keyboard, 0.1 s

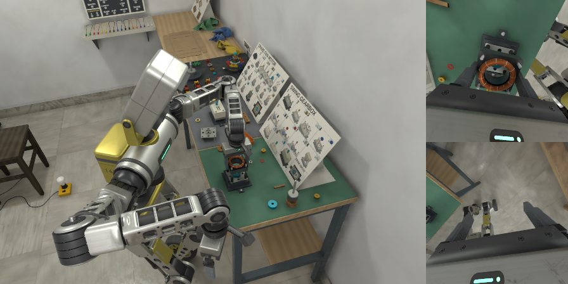R -27 763 406, 0 100 0, -27 0 -96, 110. L 53 952 908, 0 100 0, -97 0 -26, 78. Base. Camera 1055, -3 67 74, 100 5 0

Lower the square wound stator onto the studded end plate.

L> f7 x10
